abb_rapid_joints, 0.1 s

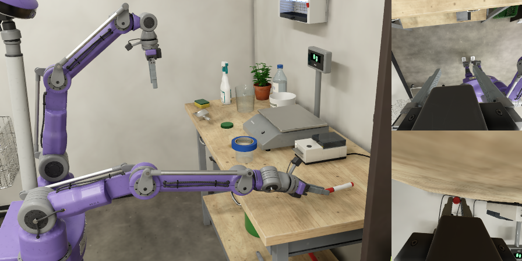R joints 3 75 92 29 21 145, 930 -193 32, 90 12 -42, -16 98 -6, 19. L joints 8 7 50 1 84 -8, 399 227 396, 0 0 -100, 0 -100 0, 80. Torso joints 313. Camera 277 -1376 799, 16 92 -36, 98 -20 -7
T_ROB_R: MoveAbsJ [3.5,74.8,92.2,28.8,21.5,144.6], vmax, fine, tool0;
T_ROB_R: g_MoveTo 19.1;
T_ROB_L: MoveAbsJ [7.5,6.9,49.7,0.8,84.1,-7.6], vmax, fine, tool0;
T_ROB_L: g_MoveTo 80.0;
Set_torso [313.5];

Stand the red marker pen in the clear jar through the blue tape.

T_ROB_R: MoveAbsJ [4.6,70.9,92.8,37.2,23.5,123.9], vmax, fine, tool0;
T_ROB_R: g_MoveTo 0.3;
